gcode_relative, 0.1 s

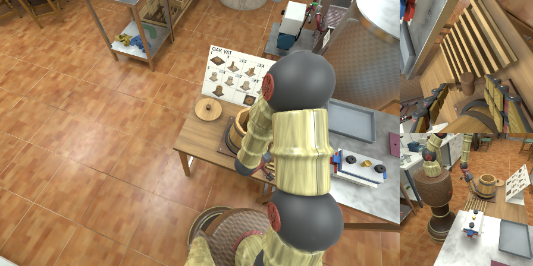R 457 89 904, 63 -35 -70, -66 23 -71, 64. Base. Camera 30 227 1763, 37 23 -90, 53 -85 0

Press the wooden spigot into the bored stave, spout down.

G91 G1 X-12.2 Y9.2 Z-0.6 A-1.7 B-3.1 C-1.6 S55.6
